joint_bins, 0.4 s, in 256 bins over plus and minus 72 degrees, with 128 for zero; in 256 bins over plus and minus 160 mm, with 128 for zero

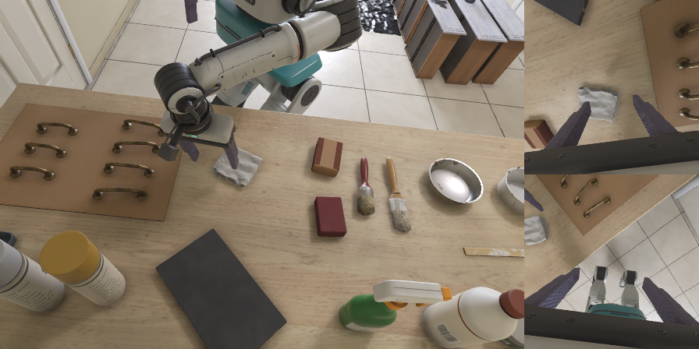R joints 136 -2 -98 70 -43 97 -107, 366 70 250, 0 0 -100, 0 -100 0, 128. L joints -56 138 44 68 127 -94 -132, 486 377 65, -25 -5 -97, 57 -82 -11, 86. Torso joints 229. Camera 728 748 666, -41 -37 -83, -75 65 8

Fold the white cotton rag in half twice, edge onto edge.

128 128 128 128 128 128 128 255 117 137 133 111 127 122 95 178 128
